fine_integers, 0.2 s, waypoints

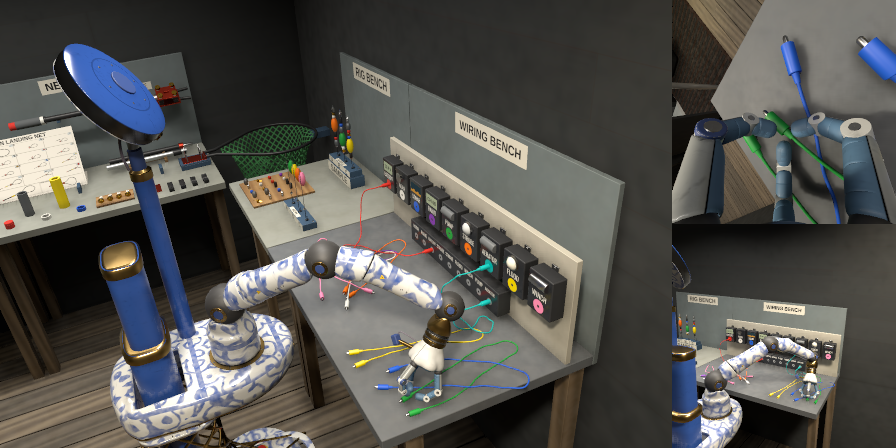R 421 -379 828, -52 -11 -85, 83 18 -53, 20, tips 0 -18 132, 15 8 133, -16 9 133. Base. Camera -45 -1334 1930, 28 83 -49, 92 -37 -10
42068,-37947,82784,-17082,-21264,6037,1962,0,-1774,13219,1543,849,13265,-1566,904,13277,0,0,0

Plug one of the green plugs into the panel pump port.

42139,-37764,82560,-17083,-21258,6068,2017,0,-1749,13199,1539,879,13230,-1592,982,13260,-6,-3,2
